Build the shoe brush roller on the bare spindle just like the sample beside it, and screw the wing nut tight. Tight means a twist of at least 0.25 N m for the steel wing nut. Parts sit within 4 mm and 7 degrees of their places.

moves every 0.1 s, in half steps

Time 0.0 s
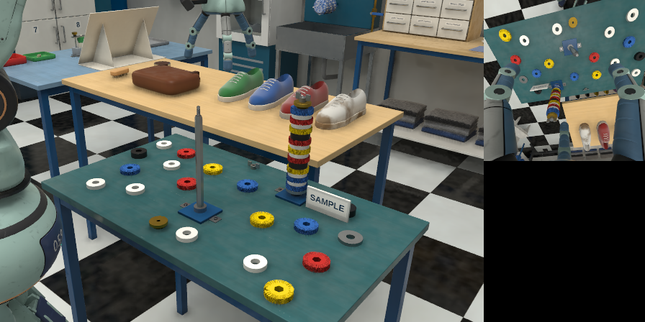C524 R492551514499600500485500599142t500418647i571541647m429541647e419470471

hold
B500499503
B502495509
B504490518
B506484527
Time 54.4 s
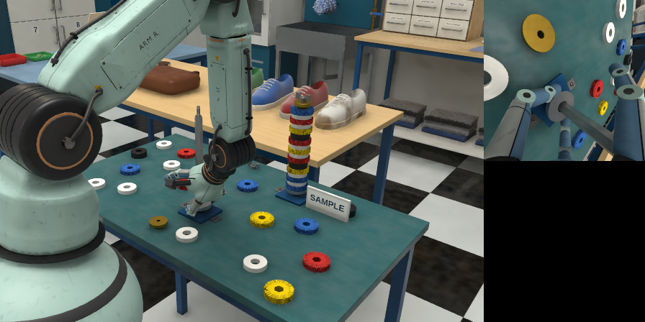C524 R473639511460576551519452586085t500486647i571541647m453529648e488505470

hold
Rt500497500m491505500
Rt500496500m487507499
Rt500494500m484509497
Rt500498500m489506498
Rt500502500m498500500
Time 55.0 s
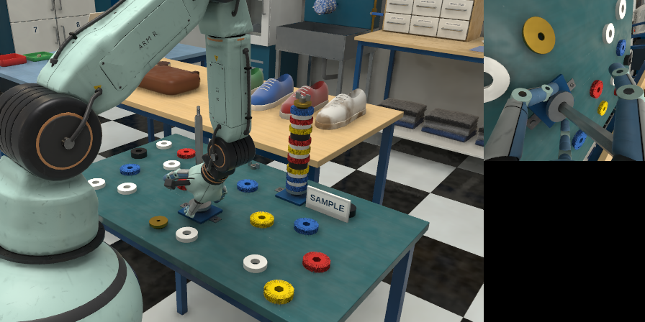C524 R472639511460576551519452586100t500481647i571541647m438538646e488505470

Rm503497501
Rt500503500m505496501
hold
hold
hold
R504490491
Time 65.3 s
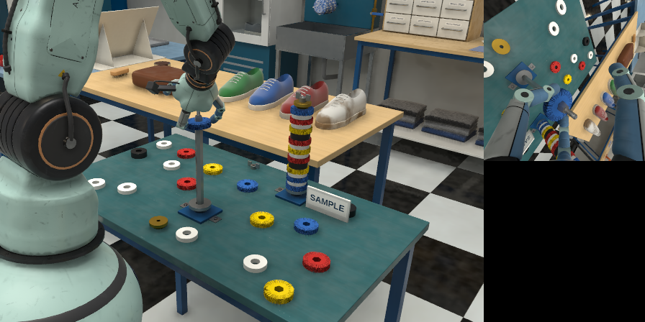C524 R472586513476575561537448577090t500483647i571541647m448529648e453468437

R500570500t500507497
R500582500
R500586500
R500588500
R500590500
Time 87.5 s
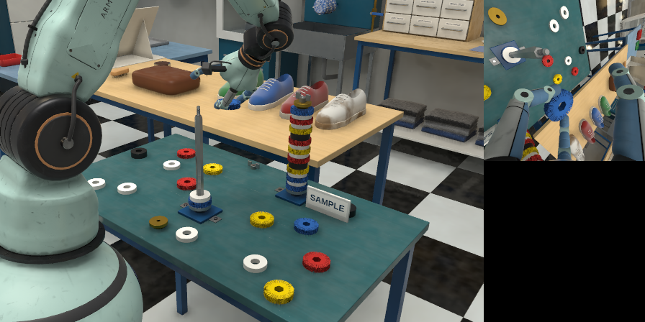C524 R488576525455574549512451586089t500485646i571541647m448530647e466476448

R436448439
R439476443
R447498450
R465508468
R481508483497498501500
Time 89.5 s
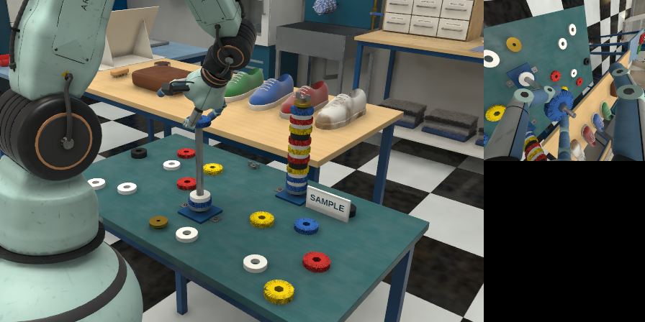C524 R473585510459575551511448585089t500485646i571541647m448530647e458470440

R500552500
R500574500
R500588500
R500592500
R500594500
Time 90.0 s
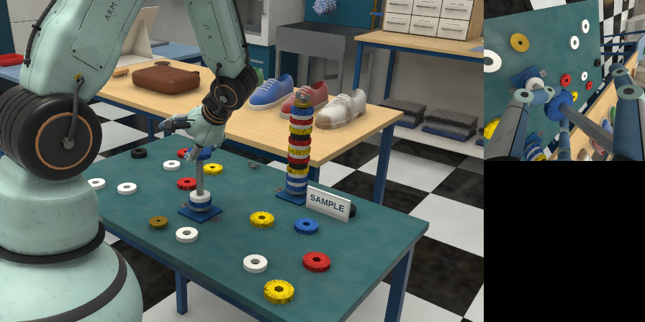C524 R473604510458575551512448585089t500485645i571541647m448530647e470479452

R500596500
R500592500
R500586500
R499564497
R497542497
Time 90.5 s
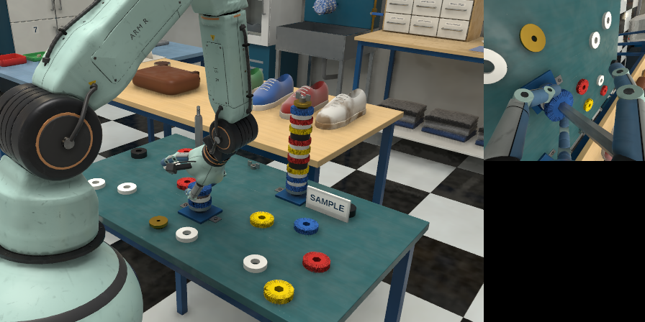C524 R473628510459575552512448585089t500485645i571541647m448530647e483496464

R497518497500500500500
hold
R498500499
hold
Rt500497503m494503500
Rt500496504m492505500
Rt500494505m491505499
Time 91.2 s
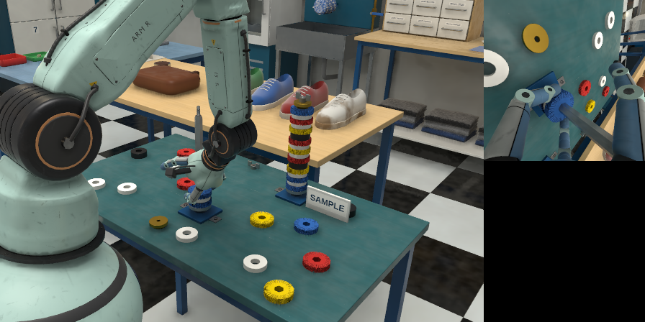C524 R472630510459575552511448585094t500484648i571541647m443533648e484498465

Rt500499501m495502499
Rt500502498m501500499
Rm503498500
Rt500502498
hold
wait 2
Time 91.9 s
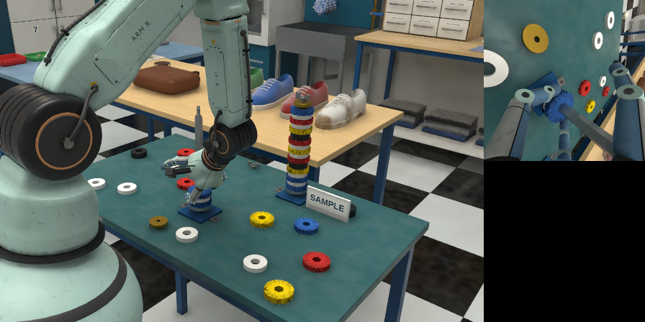C524 R472630510459575551512448585094t500485647i571541647m441534647e484498465

R499500497
R498498495
R500490489
R505480478
R508464456500498500500
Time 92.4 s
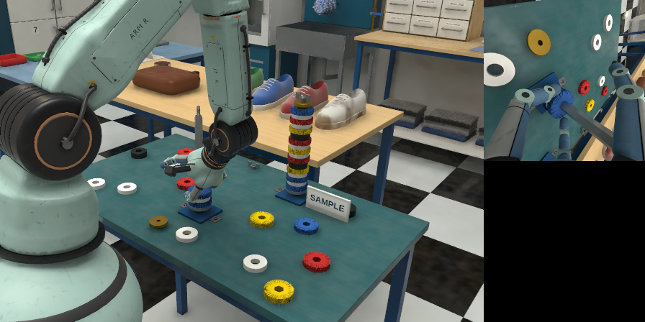C524 R473627506459575551511448585094t500485646i571541647m441534647e484495463

R504452437500496500500
R485458436499492502500
R461476447499488502500
R434500477497482503500
R415518506497480503500
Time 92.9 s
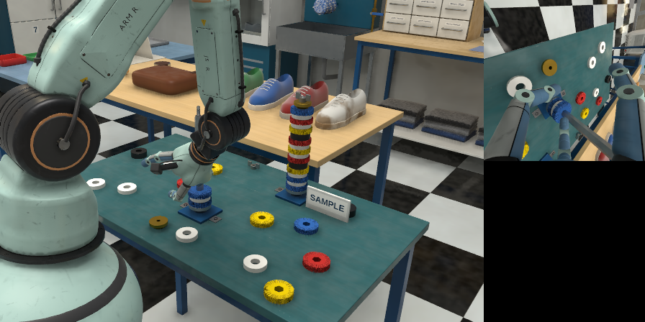C524 R465620494454575547504449586094t500485646i571541647m441534647e480487455

R409528532497484503500
R411530548497490503500
R417526559498496504500
R418522568498502504500
R423520572499506502500
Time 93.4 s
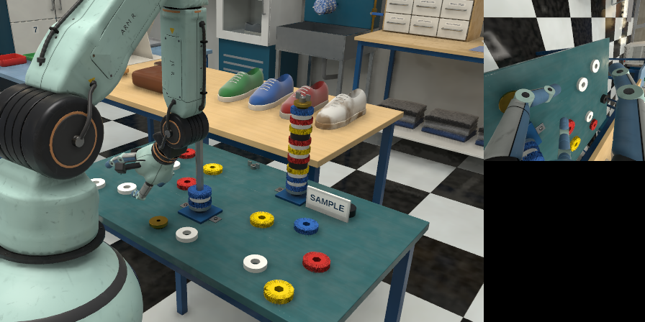C524 R442627507448575541499451587094t500485646i571541647m441534647e470493472

R425518573499510502500
R424516575501516503500
R422516574501518503500
R421518571501518503500
R420520569502520501500
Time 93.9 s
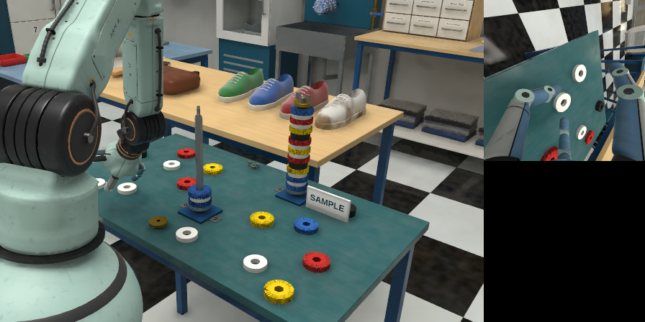C524 R418633528453575548513452587094t500485646i571541647m442534647e453499485

R419522566500518500500
R420522564500514500500
R430520555502510501500
R444516542
R464510529
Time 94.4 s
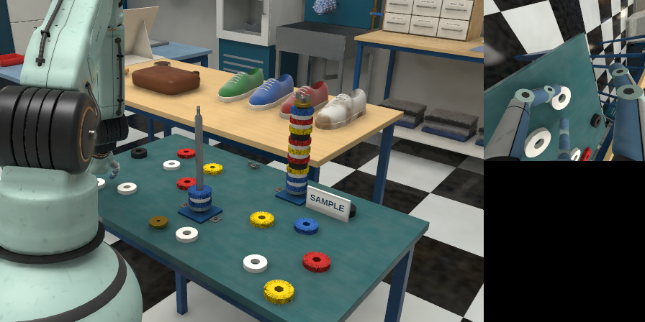C524 R400638542458574552520452585094t500485646i571541647m442534647e436506493

R480504518
R489502511
R493502506
hold
hold
hold
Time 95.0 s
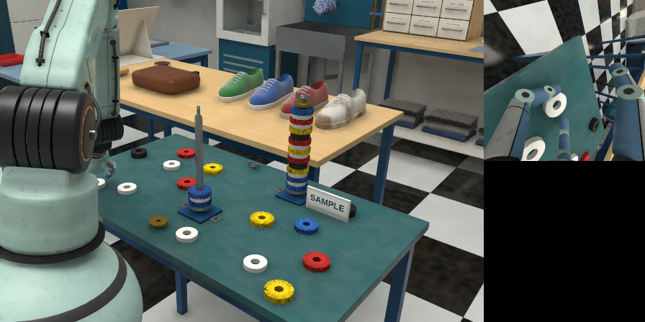C524 R398639544458574552520452585094t500485646i571541647m442534647e433507494

R505508504
R510516506500502500500
R508520506
R503520503
R500514500
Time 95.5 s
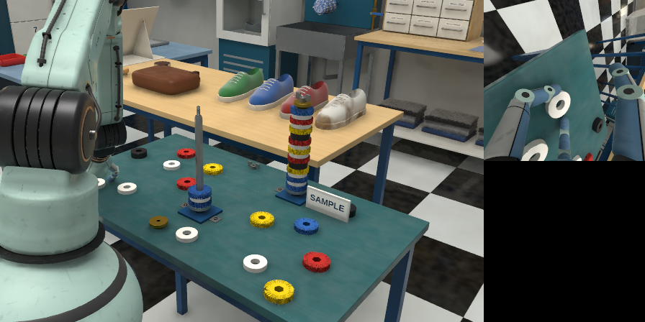C524 R399642546458574553521452585094t500485646i571541647m443535647e434510496

hold
Rm497496500
Rm495494500
Rm506490500
Rm514487501
hold
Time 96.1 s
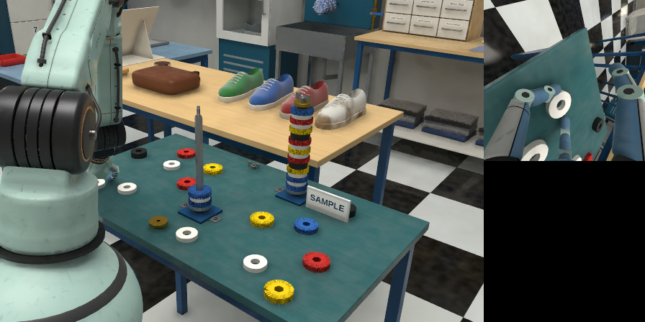C524 R399643546459574553521451585090t500485646i571541647m448532647e434511496

Rm509490501
Rm506492500
Rm506491500
Rm508491499
Rm508491499
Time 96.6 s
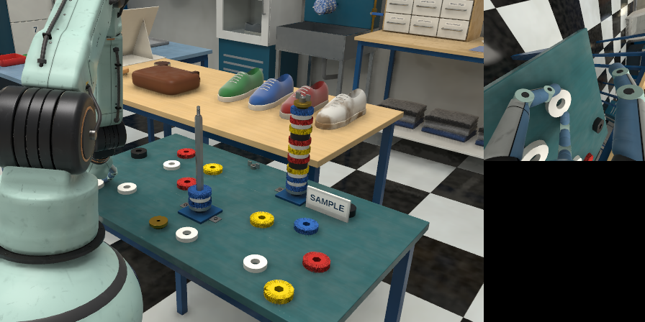C524 R399643546459574553521451585083t500484647i571541647m457526647e434511496

hold
Rt500501500
Rt500502500
hold
hold
R501490498t500502499
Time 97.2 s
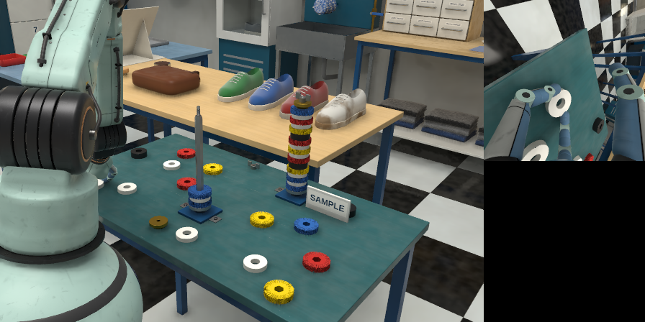C524 R399643545458574553521452585082t500484647i571541647m457525647e434511496

R506472496
R519446491
R533428483
R547420476
R555418471
